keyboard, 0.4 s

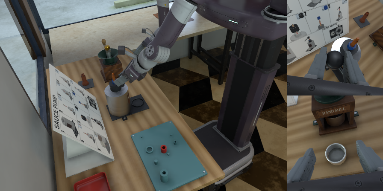R -86 673 1144, -75 60 -28, -34 0 94, 83. L -136 512 702, -69 67 30, 36 -4 93, 34. Base. Camera 743, -5 65 76, 100 8 0

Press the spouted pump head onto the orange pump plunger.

L> a35 r23 w59 l1 x8
